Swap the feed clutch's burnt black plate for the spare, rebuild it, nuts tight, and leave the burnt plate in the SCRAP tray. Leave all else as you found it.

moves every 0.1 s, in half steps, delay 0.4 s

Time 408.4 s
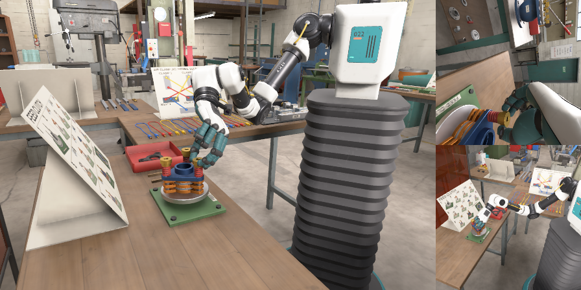C519 R489563403454579459566500425023t515527625i524566626m507564626r490540566l479539560e532552501

hold
Rr500500497
Rr500501497l500500498
hold
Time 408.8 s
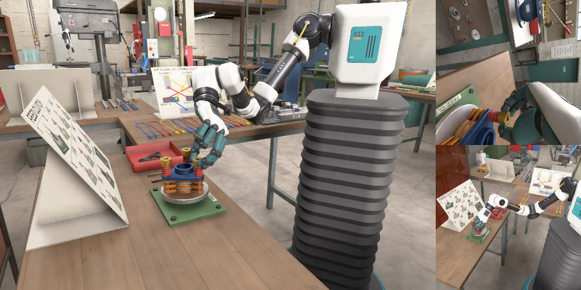C519 R488563403454579459566500425019t515529624i525563625m506563625r490540562l479539557e532552500

Rr500501497l500500498
R504492500
hold
Ri497486495r500501499l500501499
Rt503528489i497485495
R504492500499506502500t504533485i497482493m499484492r500501499l500501499
R504492500499520502500t504537483i497480493m499482492r500501499l500501499
R507492498498530499500i496480492
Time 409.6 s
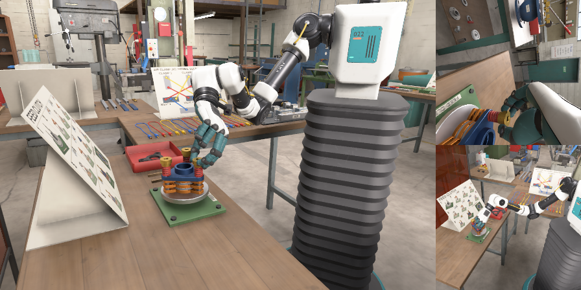C519 R488563403454579460566500425019t515529624i524563625m506563625r490541557l478540552e532552500

R507492498498534499500
R507492498499528502500
R504490500499516502500
Rt509537483i497482493
hold
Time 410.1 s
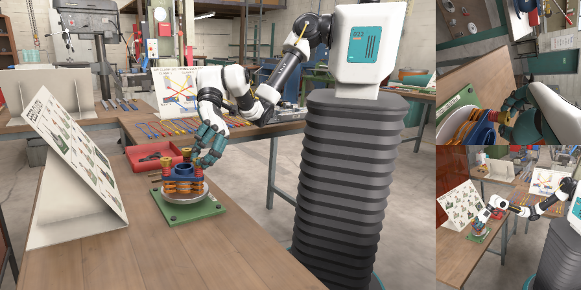C519 R488563403450579465557500418018t514529624i525562625m505563625r490543556l478542551e536554499

hold
R504490500499512502500
R504490500499522502500
R505490498500528500500
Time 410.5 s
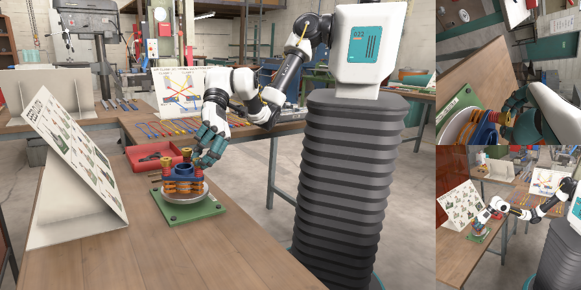C519 R489563402446579471547500411018t512529624i523562625m505562625r490543556l478542551e541556497

R505490498500526500500t510537482
R504490500499518502500
hold
Rt512538482m500484492
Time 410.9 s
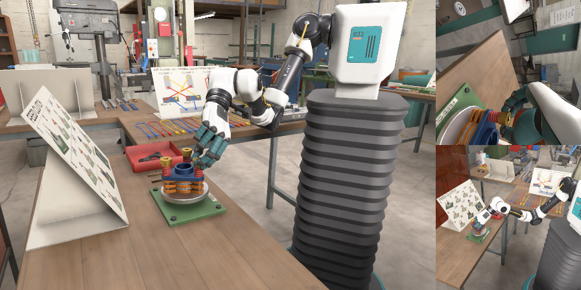C519 R489563402443579476539500408018t511529624i523562625m505562625r490543556l478542551e543557495

R506488502
R506488502500504500500
R506490500500514500500t513538482
R506490500500524500500
R506488500499528502500
R507488498499528502500
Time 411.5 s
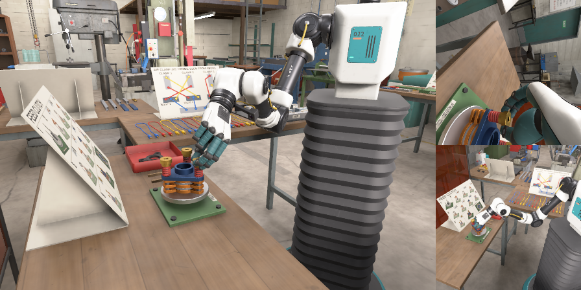C519 R488564402441579482530500405017t511529624i523561625m506562624r490543556l478542551e547558492

R511488500499520502500t514537482i497481492
R510488502
hold
hold
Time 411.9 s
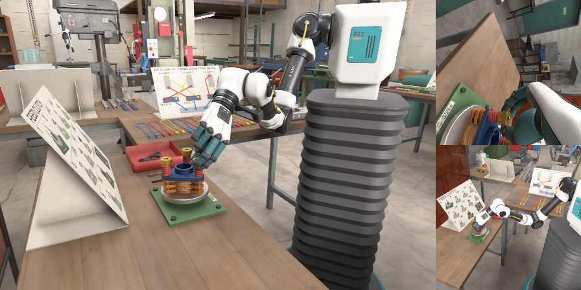C519 R488564402440579489518500402016t511530624i523562625m506561624r490543556l478542551e551558489

R512490502500512500500
R513490501500522500500t514537481m500486493
R513490499500526500500
R511490498500524500500
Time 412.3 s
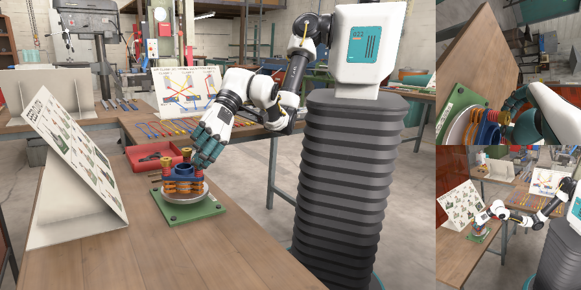C519 R488563402439579494510500401016t512530624i524561625m506560624r490543556l478542551e554559487

R511490500500516500500
Rt515537481i496481492m498484493
hold
hold
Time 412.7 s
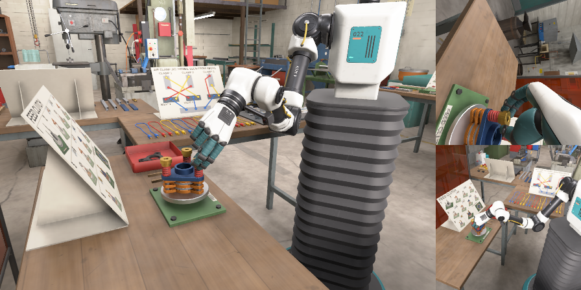C519 R488563402438579502498500400016t512530624i524561625m507562624r490543556l478542551e557558484

R511490500498520499500t516538481
R511490498500532500500
R512490496500526500500
Rt517538480i495480491
Rt508536483i496482493
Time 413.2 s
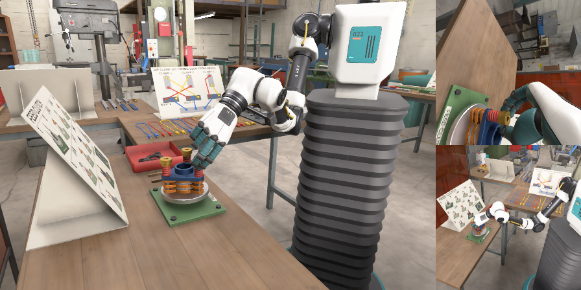C519 R488563402438579504494500400017t512530624i525561625m507562624r490543556l478542551e558558482

R515490499500504500500
hold
hold
Rt508527489i496486495m499489494
